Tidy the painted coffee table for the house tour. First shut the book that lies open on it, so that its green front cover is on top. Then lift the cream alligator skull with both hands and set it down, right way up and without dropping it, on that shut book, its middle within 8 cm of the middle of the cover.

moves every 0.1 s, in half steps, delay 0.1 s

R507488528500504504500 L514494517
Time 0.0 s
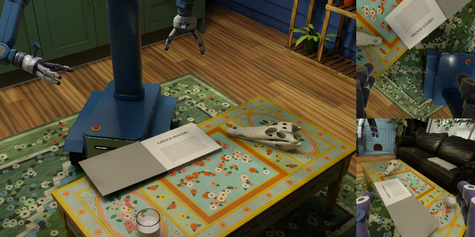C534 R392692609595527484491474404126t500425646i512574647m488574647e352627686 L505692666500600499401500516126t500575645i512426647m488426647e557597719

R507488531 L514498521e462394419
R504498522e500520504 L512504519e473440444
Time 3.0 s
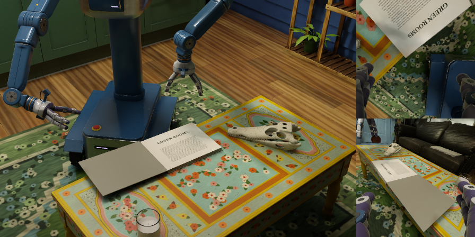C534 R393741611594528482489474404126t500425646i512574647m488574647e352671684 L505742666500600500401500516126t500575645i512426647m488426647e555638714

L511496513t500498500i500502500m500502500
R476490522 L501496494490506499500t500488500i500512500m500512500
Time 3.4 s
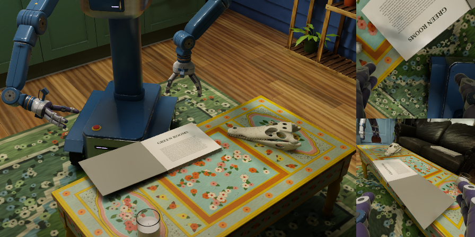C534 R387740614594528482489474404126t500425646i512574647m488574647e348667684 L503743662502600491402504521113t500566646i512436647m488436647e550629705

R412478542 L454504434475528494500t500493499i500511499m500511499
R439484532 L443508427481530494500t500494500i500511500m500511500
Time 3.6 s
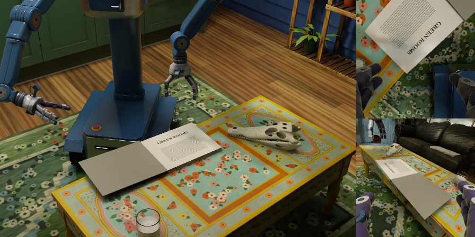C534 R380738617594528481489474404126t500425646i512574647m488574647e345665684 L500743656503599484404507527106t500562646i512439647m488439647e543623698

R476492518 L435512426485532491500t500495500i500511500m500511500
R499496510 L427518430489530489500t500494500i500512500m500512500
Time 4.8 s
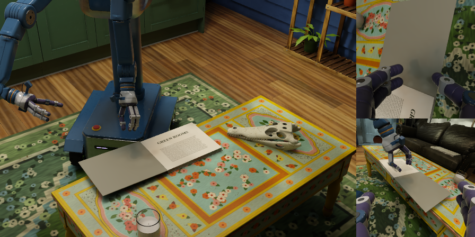C534 R374737619594528482489474404126t500425646i512574647m488574647e340662685 L444760619499582443440545566043t500533646i512473647m488473647e446630670

L401538471471528509500t500498500i500501500m500501500
L399538471471530509500t500490497i500507498m500507498
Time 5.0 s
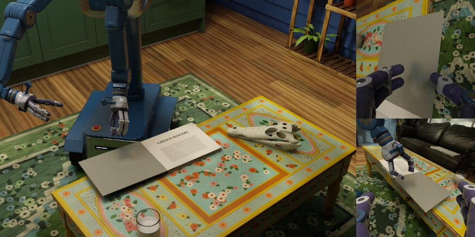C534 R374737619594528482489474404126t500425646i512574647m488574647e340662685 L433764616492576436446550567037t500530645i512476646m488476646e441638671

L399538471471528509500t500498501i500497501m500497501
L399536473469526509500
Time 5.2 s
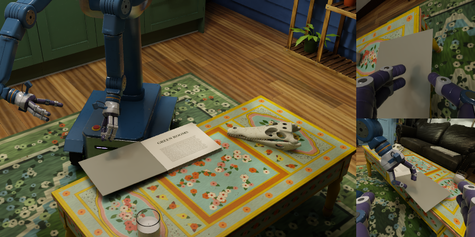C534 R374737619594528482489474404126t500425646i512574647m488574647e340662685 L422768613482569430452556567031t500526644i512478646m488478646e439646671

L401536477469526509500
L430524484476520506500
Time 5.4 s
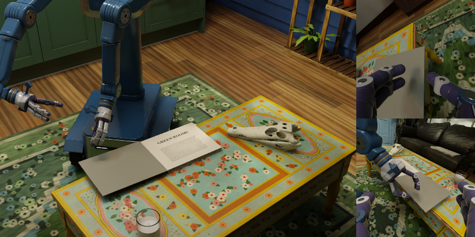C534 R374737619594528482489474404126t500425646i512574647m488574647e340662685 L410772610474561425456562565034t500527645i512475647m488475647e438655672

L473508492
hold
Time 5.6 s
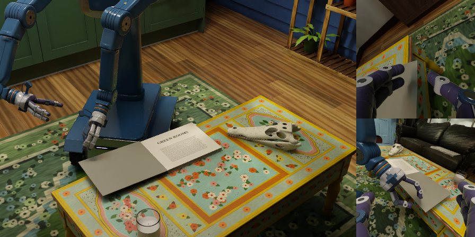C534 R374737619594528482489474404126t500425646i512574647m488574647e340662685 L404774608468555423459566563036t500527646i512474647m488474647e438664674

hold
hold
hold
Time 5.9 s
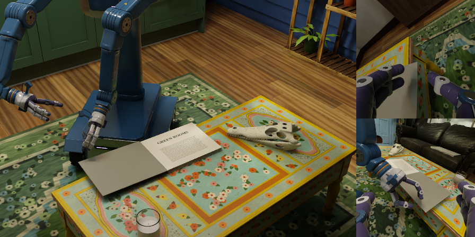C534 R374737619594528482489474404126t500425646i512574647m488574647e340663685 L404774608468555423459566563036t500527646i512474647m488474647e438664674

hold
R501498510
hold
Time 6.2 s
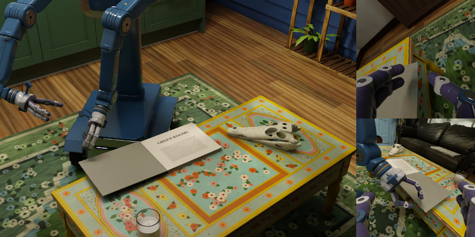C534 R374737619594528482490474404126t500425646i512574647m488574647e340663685 L404774608468555423459566563036t500527646i512474647m488474647e438664674

hold
L511526489500498498500
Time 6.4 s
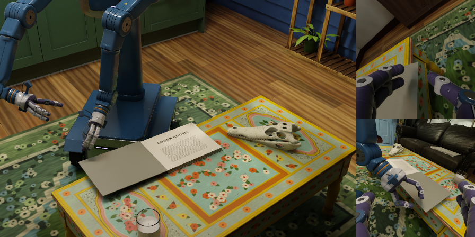C534 R374737619594528482489474404126t500425646i512574647m488574647e340662685 L404774608468555423459566563036t500527646i512474647m488474647e438664674

L524548474500496498500
L535544469500496498500
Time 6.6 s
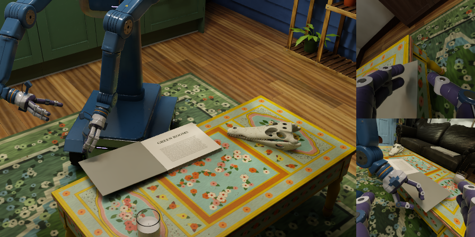C534 R374737619594528482489474404126t500425646i512574647m488574647e340662685 L406779605470555422458566563036t500527646i512474647m488474647e441670674

L539526466500496498500
L541508470
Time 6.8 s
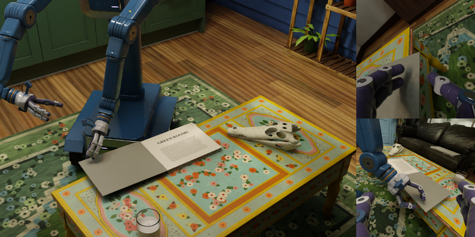C534 R374737619594528482489474404126t500425646i512574647m488574647e340662685 L409782602471555422458566562036t500527646i512474647m488474647e443673674

L542496476498496498500
L539482490498490498500
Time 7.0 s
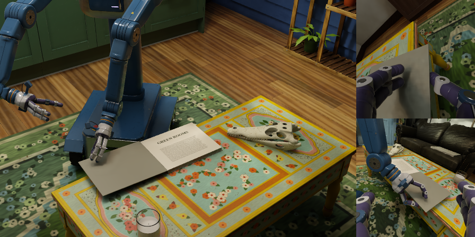C534 R374737619594528482489474404126t500425646i512574647m488574647e340662685 L415782598472555421458567561036t500527646i512474647m488474647e448675672

L534466503498484500500
L525454514498480504500
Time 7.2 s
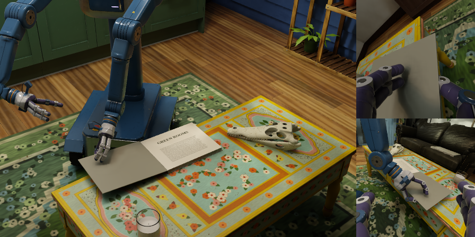C534 R374737619594528482490474404126t500425646i512574647m488574647e340662685 L419779598477554419454567558036t500527646i512474647m488474647e447671671

L522450518499476508500t500500499
L524446520501474510500
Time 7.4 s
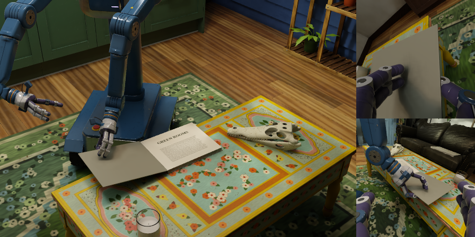C534 R374737619594528482490474404126t500425646i512574647m488574647e340662685 L421773599482553417448566554036t500528646i512474647m488474647e445665670

L524444520503472514500t500499499
L528442521506470518500
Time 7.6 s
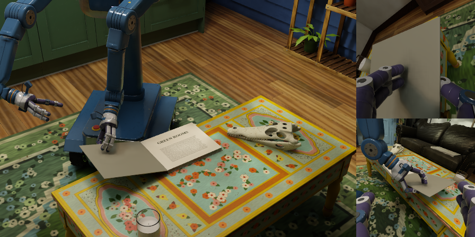C534 R374737619594528482490474404126t500425646i512574647m488574647e340662685 L423769601486554417442564551037t500528645i512474647m488474647e443661670

L530444523506472522500
L536446525508472525500t500499500
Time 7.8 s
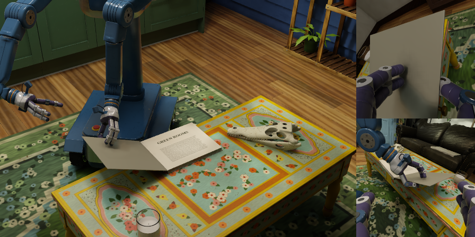C534 R374737619594528482490474404126t500425646i512574647m488574647e340663685 L426763603491555417432558545036t500527645i512474647m488474647e441654671

L541448526511474527500
L545450528511474529500
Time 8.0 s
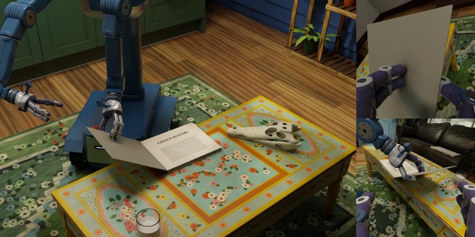C534 R374737619594528482490474404126t500425646i512574647m488574647e340663685 L430757605494557418423549540036t500527645i512474647m488474647e439647671

L547452530511474529500
L547456534511474527500
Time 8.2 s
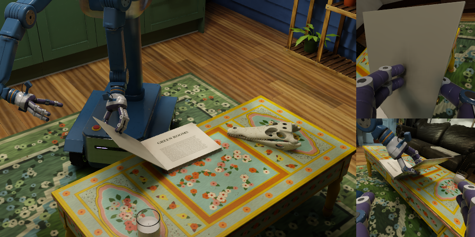C534 R374737619594528482490474404126t500425646i512574647m488574647e340663685 L435752608495559420414539534036t500527645i512474647m488474647e439639672

L548460538508474525500
L548462544508472525500t500500501
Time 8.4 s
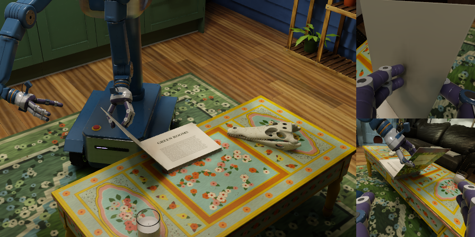C534 R374737619594528482490474404126t500425646i512574647m488574647e340663685 L440747612496562422408529527036t500527645i512474647m488474647e440632672

L551466547508470525500
L549472548506470524500
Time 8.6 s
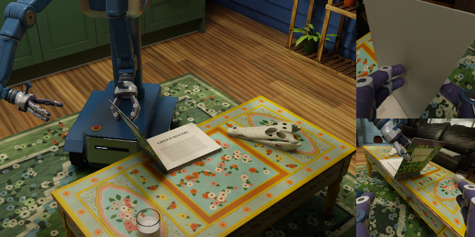C534 R374737619594528482490474404126t500425646i512574647m488574647e340663685 L447742618499565424402516515036t500527646i512474647m488474647e441624674

L549478550506468522500
L551486549504468522500
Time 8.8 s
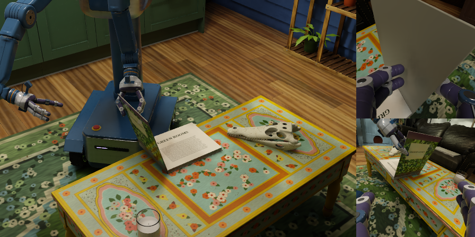C534 R374737619594528482490474404126t500425646i512574647m488574647e340663685 L453739623502567425400508504036t500527646i512474647m488474647e442621675

L555490549502468522500
L557496547502468522500
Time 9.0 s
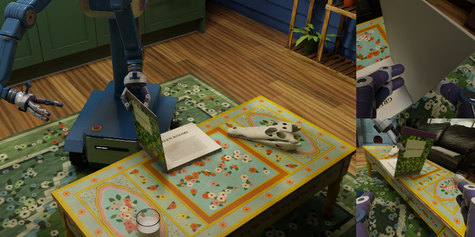C534 R374737619594528482489474404126t500425646i512574647m488574647e340662685 L459738628505568427400499492036t500527646i512474647m488474647e445619674

L556504545502468522500
L557510547500468522500
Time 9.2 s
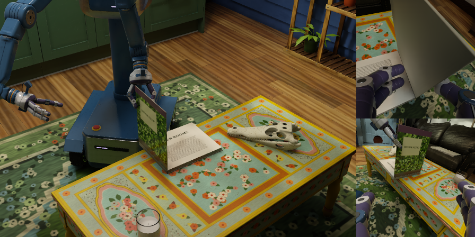C534 R374737619594528482489474404126t500425646i512574647m488574647e340662685 L465738633508569428402490480036t500527646i512474647m488474647e450618671

L554516545500468522500
L556522545498468522500
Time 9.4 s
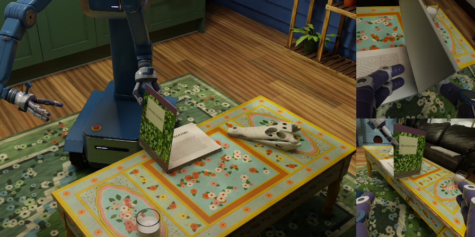C534 R374737619594528482489474404126t500425646i512574647m488574647e340662685 L469739636510570429405484472036t500527646i512474647m488474647e453619670

L556528543496470522500
L554534539496472520500
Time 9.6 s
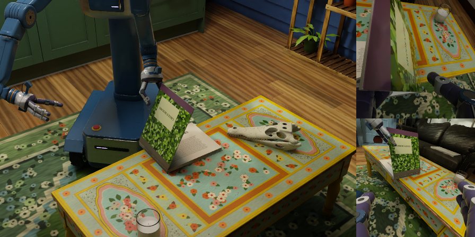C534 R374737619594528482489474404126t500425646i512574647m488574647e340662685 L477742642512570430412474459036t500527646i512474647m488474647e466624665

L556540537496472522500
L553544533496474522500
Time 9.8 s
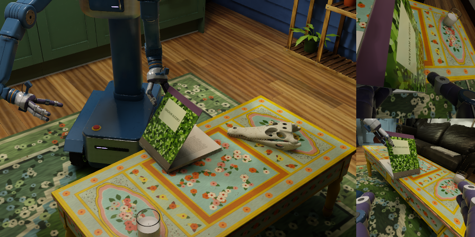C534 R374737619594528482489474404126t500425646i512574647m488574647e340662685 L482746645513570430420467451036t500527646i512473647m488474647e477630662

L553548531494476523500
L551552527492478523500
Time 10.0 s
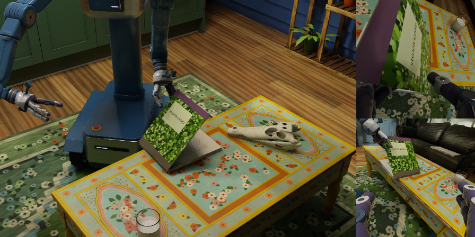C534 R374737619594528482489474404126t500425646i512574647m488574647e340662685 L487750648514570430426461446036t500527646i512473647m488474647e483633662

L547556526494480523500
L542560524494480523500t500500499i500501499
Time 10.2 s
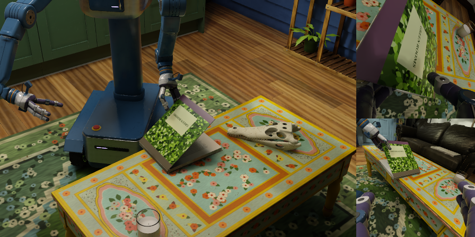C534 R374737619594528482489474404126t500425646i512574647m488574647e340662685 L492755650514570429434453441036t500527646i512473647m488474647e493641662

L538560523494482523500
L534558519494484525500
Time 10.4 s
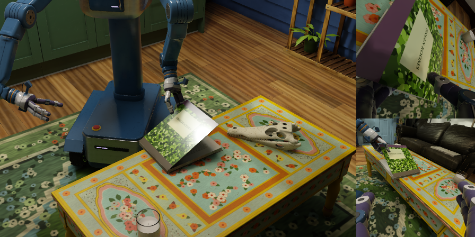C534 R374737619594528482489474404126t500425646i512574647m488574647e340662685 L497762653513569429443447438036t500527646i512474647m488474647e500648663

L530554517492486527500
L524550518492488525500
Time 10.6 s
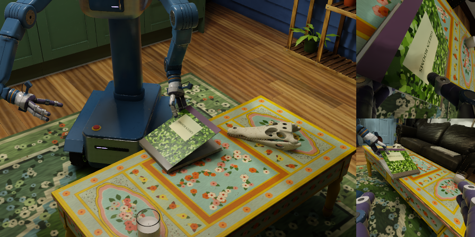C534 R374737619594528482489474404126t500425646i512574647m488574647e340662685 L501769654509568427454438436036t500527645i512474646m488474647e506658666

L520544516494490525500
L517534512496492526500
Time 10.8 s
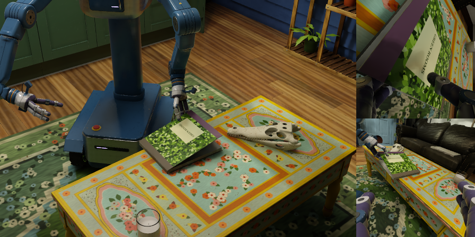C534 R374737619594528482489474404126t500425646i512574647m488574647e340662685 L503774656506567426463433436036t500527645i512474646m488474647e508664667

L515524511496492526500
L511516509496492526500
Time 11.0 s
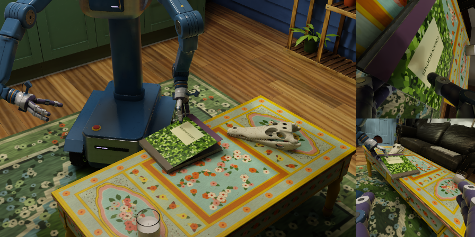C534 R374737619594528482489474404126t500425646i512574647m488574647e340662685 L504776657503567426470430436036t500527645i512474646m488474647e509665668

L509508507496492524500i500500501
L505504506497496514500
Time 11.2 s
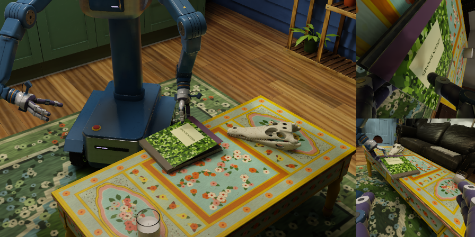C534 R374737619594528482489474404126t500425646i512574647m488574647e340662685 L505777657498565424481425436036t500527645i512474646m488474647e513668671

hold
L500500502
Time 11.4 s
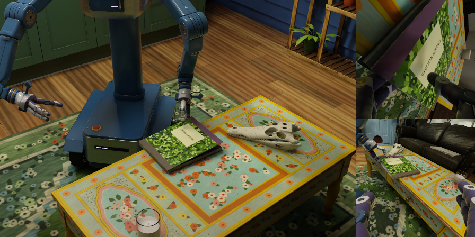C534 R374737619594528482489474404126t500425646i512574647m488574647e340662685 L505778658497565424483425437036t500527645i512473647m488474647e514668671

hold
L498502504
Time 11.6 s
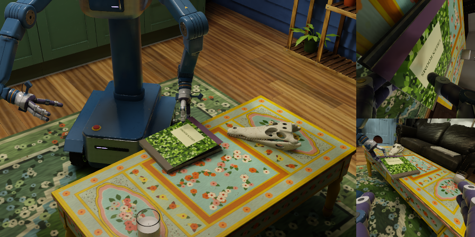C534 R374737619594528482489474404126t500425646i512574647m488574647e340662685 L505777658497565424483425437036t500527645i512473647m488474647e514668671

L488508519
L479514534502502500500i500501499
